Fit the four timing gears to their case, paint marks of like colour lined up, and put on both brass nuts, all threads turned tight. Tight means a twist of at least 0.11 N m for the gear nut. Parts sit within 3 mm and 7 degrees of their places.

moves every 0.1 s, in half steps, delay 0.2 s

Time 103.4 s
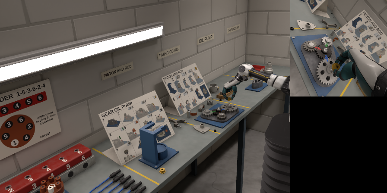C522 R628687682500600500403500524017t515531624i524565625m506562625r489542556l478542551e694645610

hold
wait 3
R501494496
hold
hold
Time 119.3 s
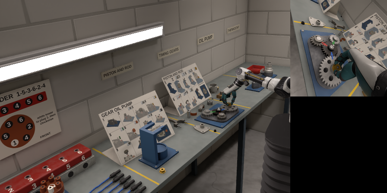C522 R627696682500600500400500506016t514530624i525560625m505563625r490540560l479540554e685645611

R500496500500548500500r500501498l500501498
R503496500501564499500
R501496501501568499500
R501496501501568499500t510526490m500484492r500501499l500501499
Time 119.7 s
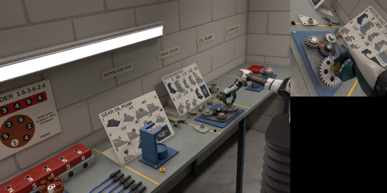C522 R627696682500600499405500532016t510531624i525560625m505564626r490541557l478541552e692649608

R500496500500568500500
R503496500500568500500
R500494497500570500500t513526490i496485494r499502499
R500494497501570499500
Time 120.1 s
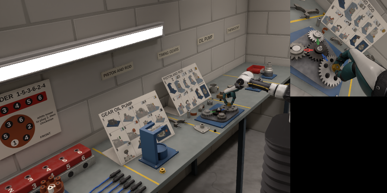C522 R628696683499600499430500571014t508531623i526560625m505562625r490542556l478542551e694654603

R500494497501568499500t517525490i495484494
R501494496501568499500
R503494497499568499500t513523492i496487495m500487494
R496494493499548501500t512524491i496483494m500491496
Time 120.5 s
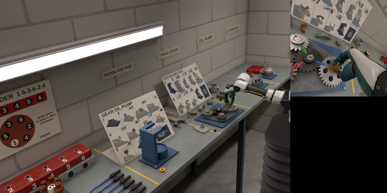C522 R628696683500600500470500595009t505534622i525560626m505557623r489543556l478542551e687661598

Rt511521492m500495499
R491494492t511512496i497488496m500499500r500499502l501499501
Rt510496502i499500499m501509503r501497503l501497503
Rt508484503i500510499m501518503r500498508l501498507
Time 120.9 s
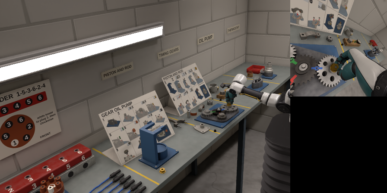C522 R629696683499600500491500600001t505540620i525560626m506553622r490543556l478542551e682662596

Rt508481504i500512499m501518503r500499505l500499504
Rt511481503i499512499m500511501r500500503l500500502
Rt506491501i499505500r500500502l500500502
Rt502498500
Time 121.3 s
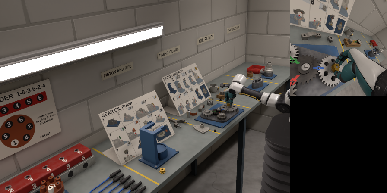C522 R627695682499600500491500600035t513522624i524572625m507572625r490541562l478540557e681662596

Rr500500502
Rt499502500r500500502l501500501
hold
hold
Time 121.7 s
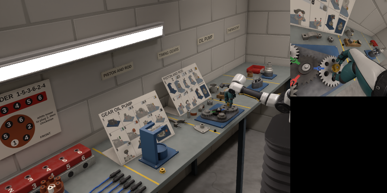C522 R628696682499600500491500600038t515520624i524574625m506573625r490540565l478540559e681662596

R500496497501462499500
R500498497500424500500
R501496499500406500500
R500494497500406500500
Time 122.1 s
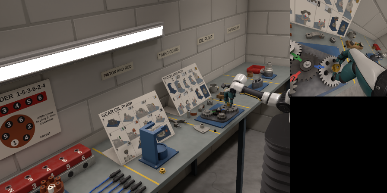C522 R628696682500600500467500594038t515521624i524574625m506573625r490540566l479539559e687660598

R500494497500408500500
R499494496500412503500
R497494497500414503500
R499496499500416500500
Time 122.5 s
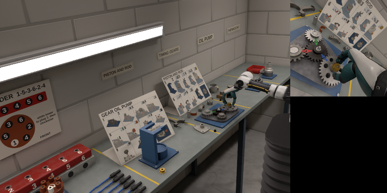C522 R628696682501600499417501556038t515521624i524574625m506573625r490540566l479539559e694652605

R499494499500430500500t500504500i500496500m500495500
R499494496500460503500
Rt500504500i500496500m500495500
Rt500503500i500496500m500495500
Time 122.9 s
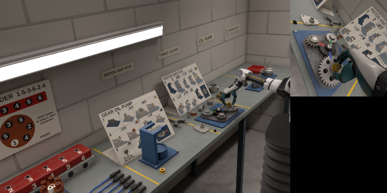C522 R627696682500600499401500513031t515523624i524571625m506569625r490540566l479539559e687646610

Rt500503500i500496500m500495500
Rt500503500i500496500m500495500
Rt500504500i500496500m500499500
Rt500504500i500496500m500500499
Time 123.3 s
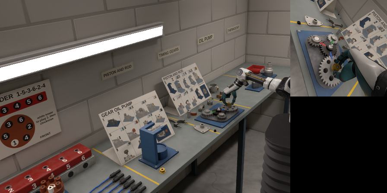C522 R627696682500600500401500512023t515527624i524566625m506565626r490540566l479539559e687646610

Rt500499500i500496500
Rt500508498i500497499m500495498
Rt501518495i499493498m500490497r500500497l500500498
Rt502520494i498492497m499489497
Ri498491497r500500497l501500497
Rt502520494i499490497r500500497
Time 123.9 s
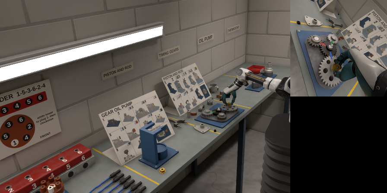C522 R627696682500600500401500512019t515530624i524563625m507563625r490540564l479540558e687646610

Rt502520493i499490497m500490496l501501498
Rr500500497l500500498
hold
R501496496500512500500t502524491i498487495m500489495r500501497l500500498
R500496497500534500500t502527490i498486495m500488495l500501498
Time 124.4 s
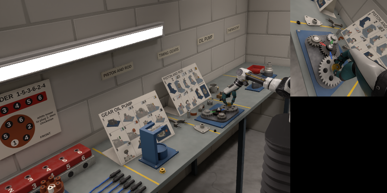C522 R627696682500600500401500512017t516530624i524563625m506562625r490540560l479540555e687646610

R500496497500554500500r500501498l500501498
R499496496500562500500r500501498l500501498
R499496496500564500500t505526490
R500496497500564500500t507523491i497488496m500490496r499501499l500501499
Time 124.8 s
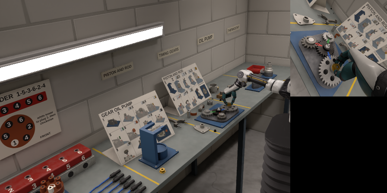C522 R628696682500600499408500538015t512531624i525562625m506561625r490541557l478541552e694650607

R499496499500564500500t510524491m500489495r499501499
R499496499500564500500t512525490i497488496
R500496497500564500500t514526490m499488495
R501496499500566497500t516526490r500501500
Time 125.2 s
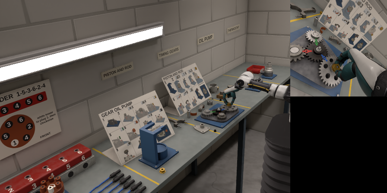C522 R628696682499600500433500574014t507532623i524561624m507561625r490542556l478542551e694656601

R503496497500566497500t519525491
R503496497499566499500t522525490i497488495m499487494
R493494493500554503500t510524491i498485495m500492497
R489494495500530500500
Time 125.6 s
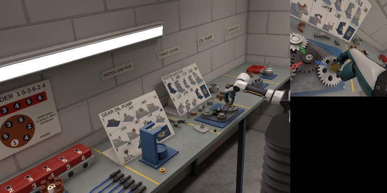C522 R629696683500600500472500596007t508536622i524562625m506554622r490543556l478542551e685661597

Rt509518493i497486496m500497499
R489494495t509504499i498496498m500505501r500498504l501499503
Rt508487503i500507500m500516503r500496505l501497505
Rt507481504i500511500m500520504r500498508l501498507
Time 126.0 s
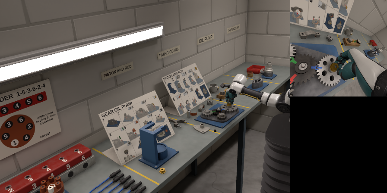C522 R629696683500600500491500600001t506541621i525562625m506552622r490543556l478542551e681662596

Rt509479503i500511500m500515502
Rt510485501i499506500l500500504
Rt503496500r500500502
Rt500501500
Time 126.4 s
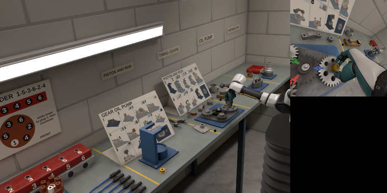C522 R627695682500600500491500600036t514521624i525573625m506572625r490540564l479539558e680662596

Ri499499500
Rt499502500
hold
hold
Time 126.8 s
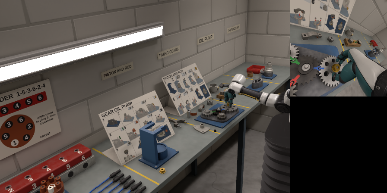C522 R628696683500600500491500600038t516520624i524573625m506573625r490540566l478539560e680662596

R500476494501500501500
R497452489507502504500
R488430472520508514500
R478424451532516522500
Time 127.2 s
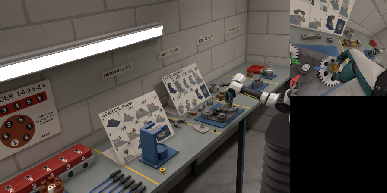C522 R627692682499600502491498600037t515520624i523573625m506573625r490540566l478539560e682662596

R472422434540518530500
R469426431543520533500
R469428431545520537500
R468432433543518539500
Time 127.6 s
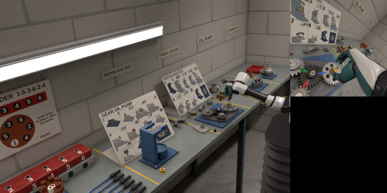C522 R622676672482594528506472596037t515520624i523573625m506573625r490540566l478539560e687669587

R466434434540516539500
R466434437540516539500
R469440443535514536500
R475454454529510531500
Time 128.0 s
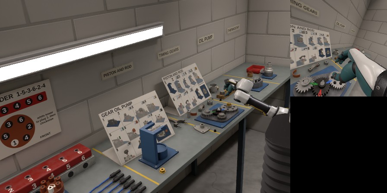C522 R615662660464574557528450582037t515520624i523573625m506573625r490540566l478539560e682677570

R485474472516504518500
hold
R499496499501500501500
hold
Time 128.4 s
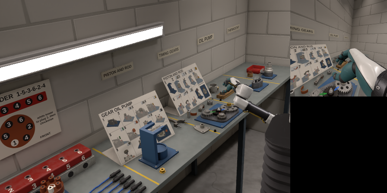C522 R611656654457560567539445574037t515520624i523573625m506573625r490540566l478539560e678679561

hold
hold
B500505501
B501512503
B502522505
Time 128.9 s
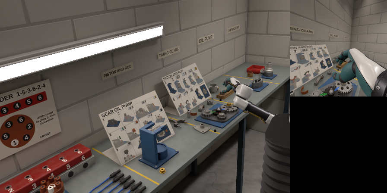C522 R611656654458560568539445574037t515520624i523573625m506573625r490540566l478539560e678679561

B502531507
B503540508
B503548510
B504555512
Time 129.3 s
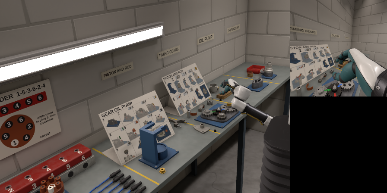C522 R601656644456560567538445574037t515520624i523573625m506573625r490540566l478539560e669679551

B504560513
B504565514
B504569515
B504571516
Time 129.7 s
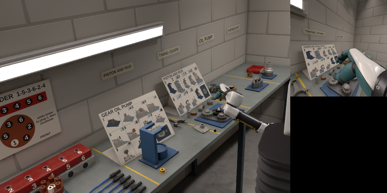C522 R584656626454560565535445576037t515520624i523573625m506573625r490540566l478539560e652679532

B505573516
B505573516
B505573515
B504570515
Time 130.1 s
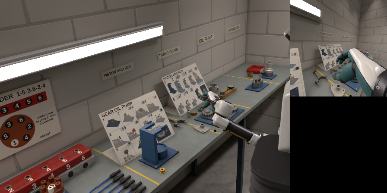C522 R558656595451560563531445577037t515520624i523573625m506573625r490540566l478539560e633679509

B504568515
B504563514
B504557512
B503551511
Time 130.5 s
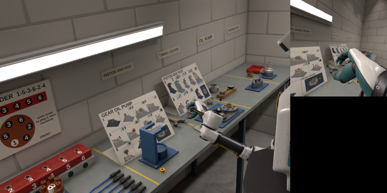C522 R539656571449560561528445578037t515520624i523573625m506573625r490540566l478539560e616679486

B502543509
B502534508
B502526506
B501517504
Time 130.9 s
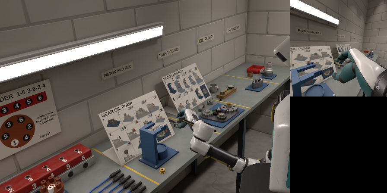C522 R525656551447560560526445579037t515520624i523573625m506573625r490540566l478539560e606679470

hold
hold
hold
hold
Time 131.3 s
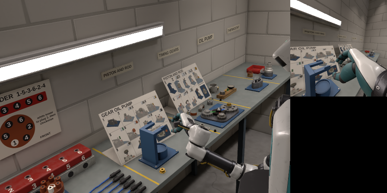C522 R521656545446560559525445579037t515520624i523573625m506573625r490540566l478539560e604679466

hold
hold
hold
hold
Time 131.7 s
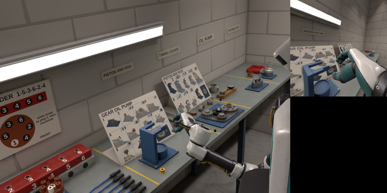C522 R521656546446560559525445579037t515520624i523573625m506573625r490540566l478539560e603679466

hold
R493504497486506495500
R484510495471512491500
R474516492458518486500
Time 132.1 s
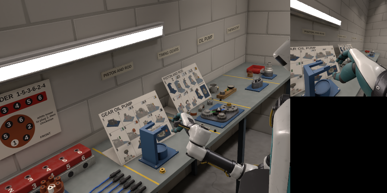C522 R521656546447561559525445580037t515520624i523573625m506573625r490540566l478539560e601679465

R471524491449524480500
R469526491446526477500
R469526491448528476500
R469528491448532473500
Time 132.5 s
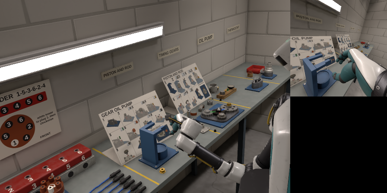C522 R517661544461582543533469589037t515520624i523573625m506573625r490540566l478539560e580674466

R469530491452534471500
R467538485453534470500
R465546476458530469500
R470558465471522477500
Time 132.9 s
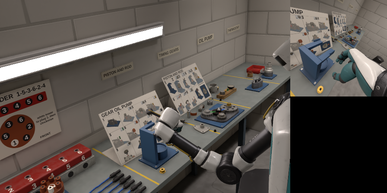C522 R511669542485597517549492587037t515520624i523573625m506573625r490540566l478539560e561661472

R478568459486510488500
R489572468
R495566484500500500500
R500558497
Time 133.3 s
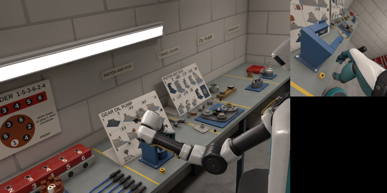C522 R505682535500600500560500580037t515520624i523573625m506573625r490540566l478539560e555657470

R502550499
R502530499
hold
hold
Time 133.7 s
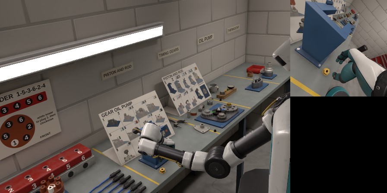C522 R505694534500600500560500580037t515520624i523573625m506573625r490540566l478539560e557659469

hold
hold
R494518495500502500500
R485542493
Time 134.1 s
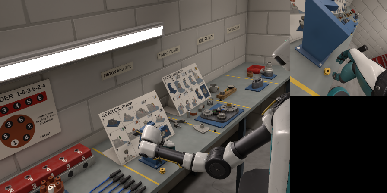C522 R505694534500600500560500580037t515520624i523573625m506573625r490540566l478539560e557659469

R485554493500502500500
R489548495500502500500
R496542495
R499534496
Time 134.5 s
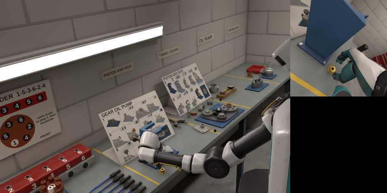C522 R503704533501600500561500579037t515520624i523573625m506573625r490540566l478539560e555657469

R500520497
hold
hold
hold
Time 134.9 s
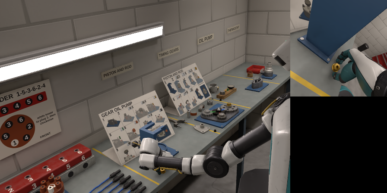C522 R502710533500600500561500579037t515520624i523573625m506573625r490540566l478539560e555657469

hold
hold
R503496498
hold
hold
R502496499
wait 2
Rt500504500i500496500m500496500
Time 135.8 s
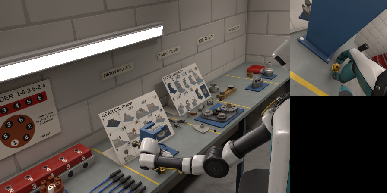C522 R503709533500600500561500579037t515520624i523573625m506573625r490540566l478539560e555657469

hold
Rt500504500i500496500m500496500
Rt500504500i500496500m500496500
Rt500504500i500496500m500496500
Rt500504500i500496500m500496500
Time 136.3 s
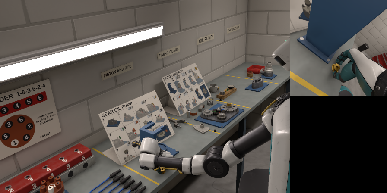C522 R503709533500600500561500579029t515525624i523568625m506569625r490540566l478539560e555657469

Rt500504500i500496500m500496500
Rt500504500i500496500m500496500
Rt500499500i500501500m500495500
Rt500503499i500499499m500499499
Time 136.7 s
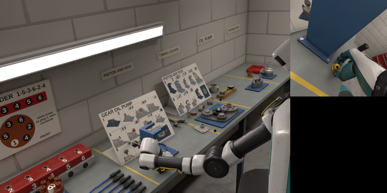C522 R502709533500600500561500579021t515528625i523564626m506564625r490540566l478539560e555657469

Rt501509498i500496499m500498499r500500499l500500498
Rt501515496i499493498m500496498r500500497l501500497
Rt501511497i499495499m500496498
Ri499495499m500495498r500500497l501501497
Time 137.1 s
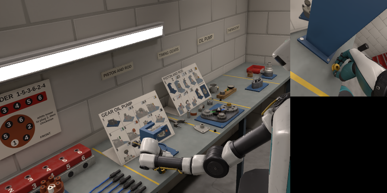C522 R502709533500600500561500579019t515529624i524564625m506563625r490540565l478539559e555657469

Ri499494499r500500497
Rt501510498i499493498l500500498
Rm500497499r500500497l500500498
R500494497l500500498
